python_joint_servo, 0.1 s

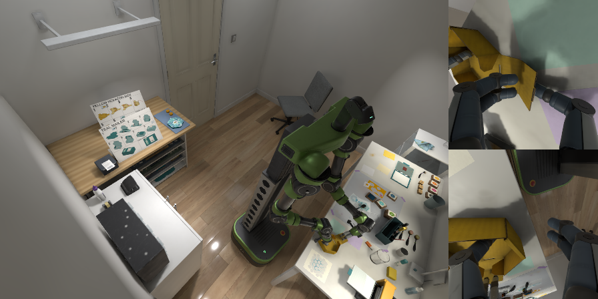R joints -43 -8 89 -18 -54 -114, 341 51 790, -16 29 -94, -97 14 21, 80, tips 0 -49 145, 12 48 147, -12 48 146. L joints 3 7 69 -8 -73 -114, 468 190 775, -21 -48 -85, 33 79 -52, 16, tips 0 17 130, 12 -16 131, -12 -16 131. Torso joints 743. Base. Camera 182 -910 2278, -44 48 -76, 65 75 10
right.servo_j([-0.759, -0.146, 1.550, -0.309, -0.944, -1.988])
right.gripper.move(0.080)
right.move_thumb(0.000, -0.049, 0.145)
right.move_index(0.012, 0.048, 0.147)
right.move_middle(-0.012, 0.048, 0.146)
left.servo_j([0.048, 0.130, 1.209, -0.146, -1.281, -1.981])
left.gripper.move(0.016)
left.move_thumb(0.000, 0.017, 0.130)
left.move_index(0.012, -0.016, 0.131)
left.move_middle(-0.012, -0.016, 0.131)
torso.move(0.743)
base.move(0.000, 0.000, 0.000)

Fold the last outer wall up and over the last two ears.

right.servo_j([-0.752, -0.139, 1.532, -0.284, -0.945, -2.003])
right.gripper.move(0.077)
right.move_thumb(0.000, -0.047, 0.146)
right.move_middle(-0.012, 0.048, 0.147)
left.servo_j([0.052, 0.134, 1.208, -0.134, -1.285, -1.988])
left.gripper.move(0.007)
left.move_thumb(0.000, 0.013, 0.130)
left.move_index(0.012, -0.010, 0.131)
left.move_middle(-0.012, -0.011, 0.131)
